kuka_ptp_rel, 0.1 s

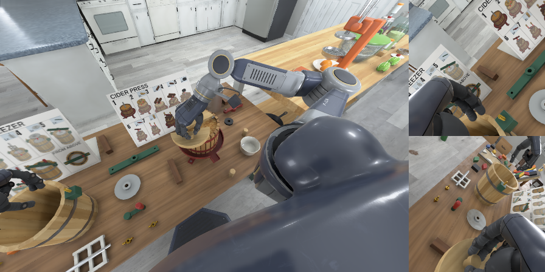R joints 67 91 -80 112 121 -73 -47, 362 -156 281, 0 1 -100, 0 100 1, 13, tips 15 34 124, 21 61 125, 4 62 125, -12 56 122, -28 58 109. L joints 85 74 -64 121 78 -85 15, 403 296 293, 0 0 -100, -97 26 0, 28, tips 15 -25 124, 24 -68 126, 6 -68 125, -10 -40 66, -22 -39 59. Torso joints 560. Base. Head -32 54. Camera 94 -39 671, 49 -31 -81, -54 -84 0

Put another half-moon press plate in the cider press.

R: PTP_REL {A1 0.23, A2 0.20, A3 1.12, A4 -3.26, A5 2.23, A6 -4.65, A7 -5.45}
R: GRIP(0.0)
L: PTP_REL {A1 -0.41, A2 0.95, A3 1.08, A4 -0.31, A5 1.05, A6 -0.55, A7 0.36}
L: GRIP(28.3)
SET_torso({t1 -6.2})
